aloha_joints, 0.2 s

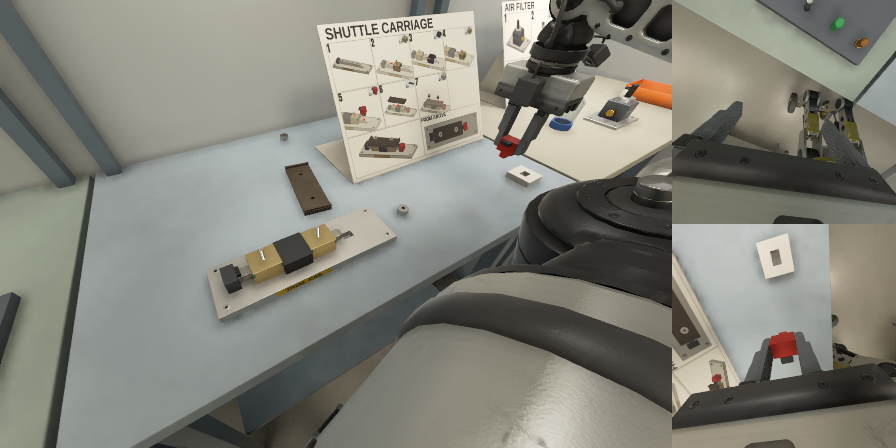R joints 74 119 -64 99 -81 100 -94, 194 -598 111, 0 -1 -100, -97 23 0, 31. L joints 128 86 -96 131 -66 112 -131, 271 330 155, 1 1 -100, 0 -100 -1, 110. Torso joints 349. Base. Head -44 45. Camera 99 -57 344, 51 -49 -71, -69 -72 0
[2.241, 1.493, -1.672, 2.278, -1.154, 1.961, -2.279, 1.00, 1.288, 2.072, -1.120, 1.721, -1.417, 1.745, -1.647, 0.28, 0.349, 0.000, 0.000, 0.000, -0.768, 0.784]

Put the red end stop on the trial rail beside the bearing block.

[2.241, 1.494, -1.672, 2.277, -1.154, 1.961, -2.280, 1.00, 1.277, 2.057, -1.082, 1.909, -1.367, 1.736, -1.437, 0.19, 0.349, 0.000, 0.000, 0.000, -0.766, 0.783]
